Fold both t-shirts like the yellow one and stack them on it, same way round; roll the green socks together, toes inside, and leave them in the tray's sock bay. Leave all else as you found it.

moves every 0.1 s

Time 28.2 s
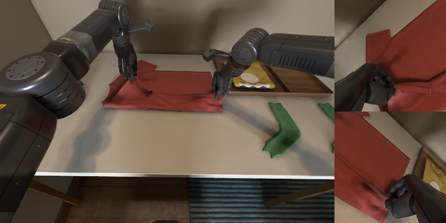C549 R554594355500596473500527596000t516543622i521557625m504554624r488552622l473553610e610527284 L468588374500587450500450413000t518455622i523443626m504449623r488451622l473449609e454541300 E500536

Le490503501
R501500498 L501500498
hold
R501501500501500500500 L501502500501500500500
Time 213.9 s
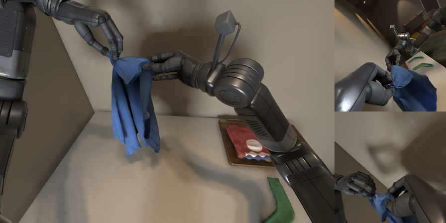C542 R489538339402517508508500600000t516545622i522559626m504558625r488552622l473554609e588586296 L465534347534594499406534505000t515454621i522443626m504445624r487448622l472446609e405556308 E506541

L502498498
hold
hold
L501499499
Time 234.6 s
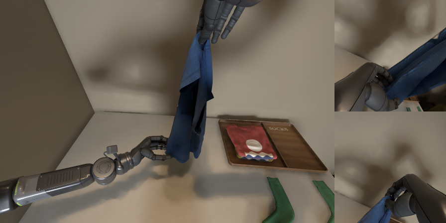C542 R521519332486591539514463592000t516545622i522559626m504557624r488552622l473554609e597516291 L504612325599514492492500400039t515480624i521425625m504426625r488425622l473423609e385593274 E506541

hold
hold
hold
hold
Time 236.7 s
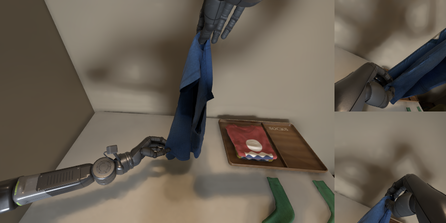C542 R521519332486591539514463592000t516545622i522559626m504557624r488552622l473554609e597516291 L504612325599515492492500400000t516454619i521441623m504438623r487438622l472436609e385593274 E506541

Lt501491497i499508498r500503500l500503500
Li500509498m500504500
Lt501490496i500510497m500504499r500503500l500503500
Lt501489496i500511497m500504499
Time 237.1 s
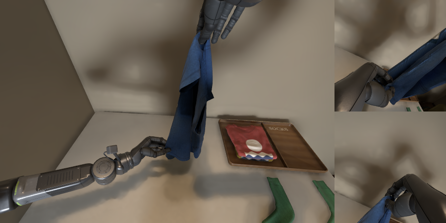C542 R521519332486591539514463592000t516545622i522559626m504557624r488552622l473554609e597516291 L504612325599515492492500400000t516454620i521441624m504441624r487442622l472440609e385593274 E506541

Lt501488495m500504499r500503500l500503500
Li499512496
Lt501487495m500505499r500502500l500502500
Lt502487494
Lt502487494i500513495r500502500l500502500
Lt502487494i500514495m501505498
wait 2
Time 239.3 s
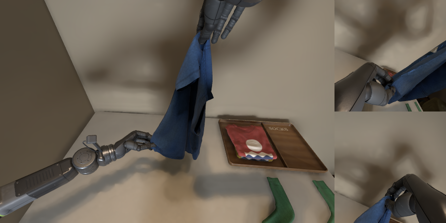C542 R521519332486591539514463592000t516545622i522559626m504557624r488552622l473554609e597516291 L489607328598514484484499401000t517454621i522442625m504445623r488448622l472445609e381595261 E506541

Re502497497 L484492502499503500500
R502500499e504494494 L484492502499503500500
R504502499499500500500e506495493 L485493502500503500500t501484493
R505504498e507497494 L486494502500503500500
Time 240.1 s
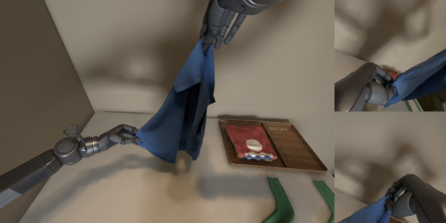C542 R524522332486592537512464593000t516545622i522559626m504557624r488552622l473554609e601516288 L476602330596515478478498403000t517453621i523441626m504446624r487448622l472446609e378592255 E506541

R505505499499499500500 L486491502500501506500l500501500
R505505499 L486489502501501507500
R506505499499498500500 L487489502501501508500
R506505499 L486489503501500508500
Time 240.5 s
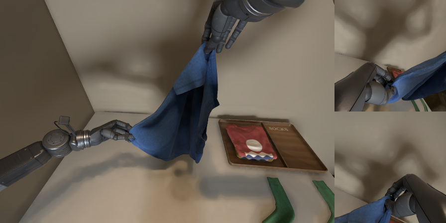C542 R525524332486592536511465593000t516545622i522559626m504557624r488552622l473554609e603518288 L471599331594523477477497403000t517453621i523441626m504446623r488449622l472447609e374583256 E506541

R506505499 L486488502501500508500
R506505499499499501500 L487487502501500508500
R506505498 L487487502502499508500
R506505498499499500500 L488486502502499509500
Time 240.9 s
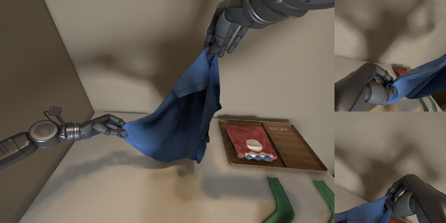C542 R527527332484592535510467594000t516545622i522559626m504557624r488552622l473554609e606520287 L464595332591535478478496402000t517453621i523441626m504446623r488449622l472447609e370573256 E506541

R506505499 L488486501502499509500
R506505499499499500500 L489485502502498508500
R506505499 L489485502502498508500
R506505499499498500500 L490484501503498508500
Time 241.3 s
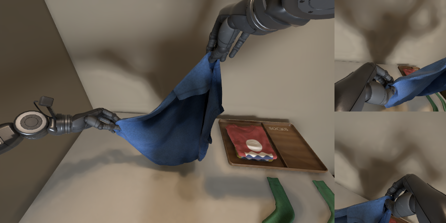C542 R529529332484593533508468594000t516545622i522559626m504557624r488552622l473554609e608522286 L459590333587546481481496402000t517453621i523441626m504446623r488449622l472447609e368564255 E506541

R506505499 L490484501503498508500
R506506499 L490484501503497508500
R506505499500499500500 L491483501504497508500
R506505499499499500500 L492483501504497508500
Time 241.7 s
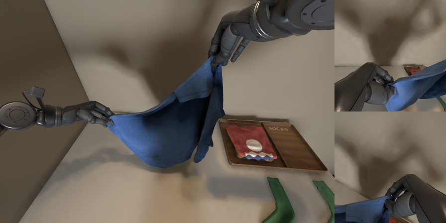C542 R530532332484593533507468595000t516545622i522559626m504557624r488552622l473554609e610525286 L455584334582556487485499401000t517453621i523441626m504446623r488449622l472447609e367555252 E506541

R506505499499499500500 L493483501504498508500
R506505499499499500500 L493483501504497508500
R506505499 L493483501505497508500
R506505499499499501500 L494482501505497507500
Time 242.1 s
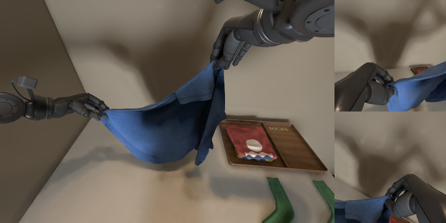C542 R532534332484594531505469595000t516545622i522559626m504557624r488552622l473554609e612527285 L451578335575566494489504401000t517453621i523441626m504446623r488449622l472447609e367549250 E506541

R506505499 L495482501505497507500m501503499
R506505499499499500500 L496482501505497507500
R505505499 L496482500505497508500
R505505499499498500500 L496482500505497507500
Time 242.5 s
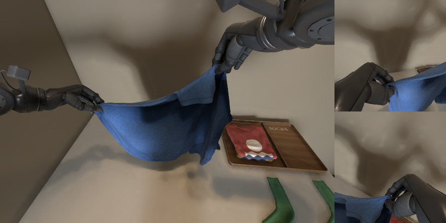C542 R534537331483594530504471595000t516545622i522559626m504557624r488552622l473554609e614529284 L448571336568573502492510401000t518453621i523441626m504446624r488449622l472447609e367544248 E506541

R505505499 L496482500505498507500i497516494e500496497
R506505499 L498482501505498507500
R505505499500499500500 L499483501504499507500
R505505500499499500500 L499484501503500507500
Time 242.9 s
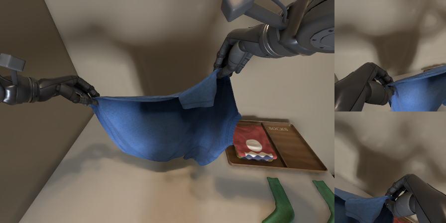C542 R535539331482594529502471596000t516545622i522559626m504557624r488552622l473554609e616531283 L447565337561579508493515401000t517453621i521441626m504446624r488449622l472447609e367544248 E506541

R505504500499499500500 L499483501503501506500
R505504500 L499483501503500506500
R505504499499499500500 L499484501502500506500
R505504499 L501484501502500506500
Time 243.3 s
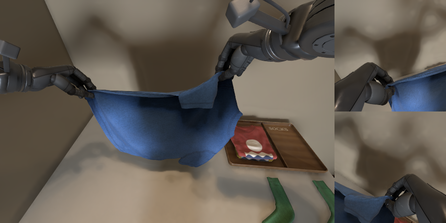C542 R537541331482595527501473596000t516545622i522559626m504557624r488552622l473554609e618533281 L446559337554583511492518402000t517453621i521441626m504446624r488449622l472447609e368560257 E506541

R505504499 L502484500502500506500
R505504499500499500500 L502484500503500506500
R504504499 L502485500503500506500
R504503499499499500500 L502486500502500506500
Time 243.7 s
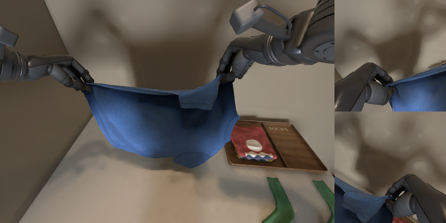C542 R538543331482595527500473596000t516545622i522559626m504557624r488552622l473554609e619534280 L446553338547587514490521403000t517453621i521441626m504446624r488449622l472447609e371563266 E506541

R504503499 L502486500502500505500
R504503499 L502486500502501505500
R504503499500499500500 L503487499503501505500
R503502499 L503487499503500505500
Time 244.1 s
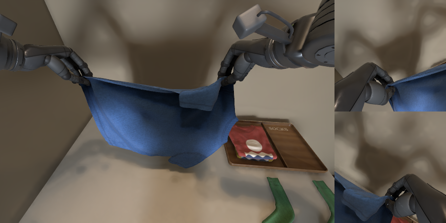C542 R539545331481595526499474596000t516545622i522559626m504557624r488552622l473554609e620536279 L446548338541590516488523403000t517453621i521441626m504446624r488449622l472447609e374563273 E506541

R503502499 L503488499502500504500
R503502498 L503489500501500503500
R502501499499500500500 L502494499501500502500
hold
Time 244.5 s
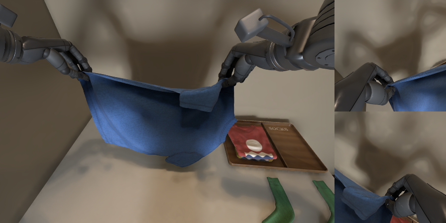C542 R540546331481595525499474597000t516545622i522559626m504557624r488552622l473554609e621537278 L446545338538591518487524404000t517453621i521441626m504446624r488449622l472447609e376562278 E506541

hold
L500499499
hold
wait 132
B499500500
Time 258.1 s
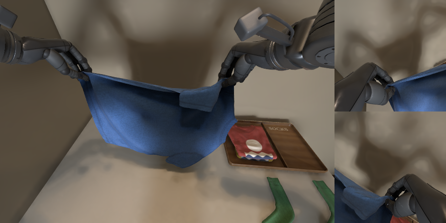C542 R540545331481595525499475597000t516545622i522559626m504557624r488552622l473554609e621536279 L446545338538591518487524404000t517453621i521441626m504446624r488449622l472447609e376562277 E506541

B493500500
B484500500
B473500500
B463500501
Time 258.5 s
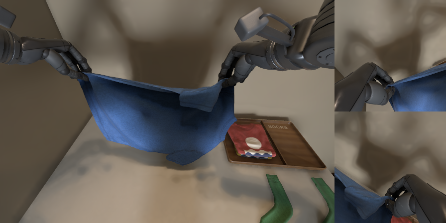C542 R540546330481595524499475597000t516545622i522559626m504557624r488552622l473554609e621536276 L446546337538591518487524404000t517453621i521441626m504446624r488449622l472447609e375562275 E506541

B454500501
B447501501
B442501501
B439500501
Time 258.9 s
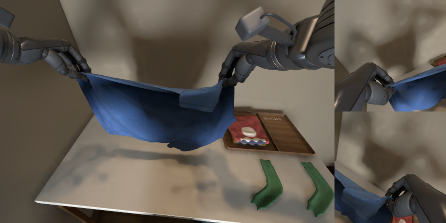C542 R540545330481595525499474597000t516545622i522559626m504557624r488552622l473554609e621536278 L446545338538591518487525404000t517453621i521441626m504446624r488449622l472447609e375562277 E506541

B437500501
B437500501
B440500501
B443500500
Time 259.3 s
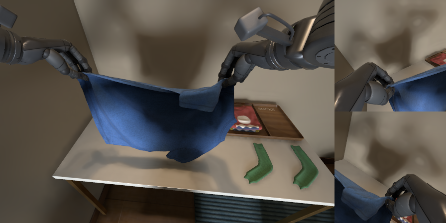C542 R540545331481595525499475597000t516545622i522559626m504557624r488552622l473554609e621536276 L446545338538591518487524404000t517453621i521441626m504446624r488449622l472447609e376562274 E506541

B448501500
B455501501
B463500501
B473500500
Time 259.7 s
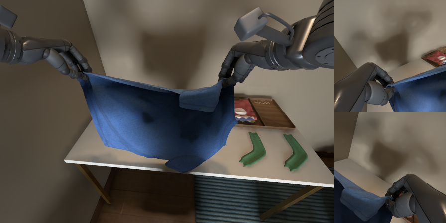C541 R540545331481595525499474597000t516545622i522559626m504557624r488552622l473554609e621536280 L446545339538591519488525404000t517453621i521441626m504446624r488449622l472447609e376562279 E506541

B483500500
B493500500
hold
hold
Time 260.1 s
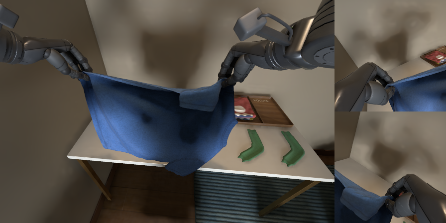C542 R540545332481595525499474597000t516545622i522559626m504557624r488552622l473554609e621537280 L446545339538591518488525404000t517453621i521441626m504446624r488449622l472447609e376562279 E506541

hold
hold
hold
hold
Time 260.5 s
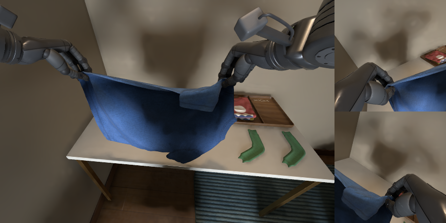C542 R540545331481595525499475597000t516545622i522559626m504557624r488552622l473554609e621536279 L446545338538591518487524404000t517453621i521441626m504446624r488449622l472447609e376562277 E506541

hold
hold
hold
hold
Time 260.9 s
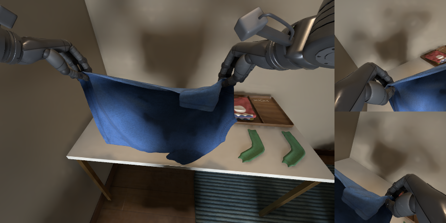C542 R540545331481595525499475597000t516545622i522559626m504557624r488552622l473554609e621536279 L446545338538591518487524404000t517453621i521441626m504446624r488449622l472447609e376562277 E506541

hold
hold
R501500499 L501500499
R501504499e498511504 L501504499e500505500
